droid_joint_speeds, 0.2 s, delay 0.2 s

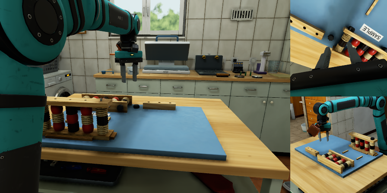R joints 8 10 80 0 90 -47, 753 -103 1040, 0 0 -100, -62 79 0, 44. Camera -37 -218 1180, 96 6 -26, 6 -100 0

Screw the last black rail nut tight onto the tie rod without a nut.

[0.03, 0.06, 0.18, -0.01, -0.23, -0.73, 0.60]
